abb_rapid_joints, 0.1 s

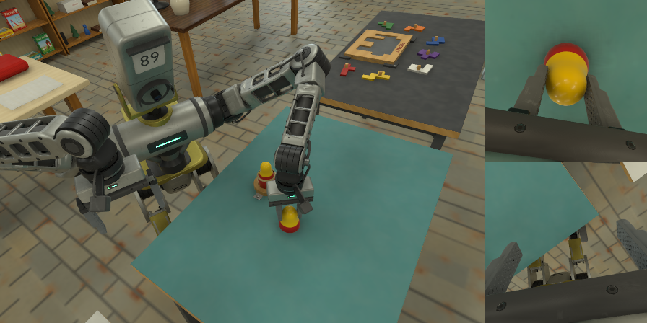R joints 147 32 -115 93 -43 98 -126, 377 -143 257, 0 0 -100, 0 -100 0, 110. L joints -46 139 45 108 118 -70 26, 420 211 47, 0 0 -100, -39 -92 0, 42. Torso joints 239. Base. Camera 830 -73 730, -67 28 -69, 46 88 -10
T_ROB_R: MoveAbsJ [147.5,31.6,-114.7,92.6,-42.8,98.3,-126.4], vmax, fine, tool0;
T_ROB_R: g_MoveTo 110.0;
T_ROB_L: MoveAbsJ [-45.9,139.2,44.9,108.1,118.1,-70.1,25.9], vmax, fine, tool0;
T_ROB_L: g_MoveTo 41.9;
Set_torso [238.6];
Set_base [0.0,0.0,0.0];

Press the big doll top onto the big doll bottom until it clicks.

T_ROB_L: MoveAbsJ [-45.4,139.2,45.1,108.0,118.5,-70.6,26.0], vmax, fine, tool0;
T_ROB_L: g_MoveTo 32.0;
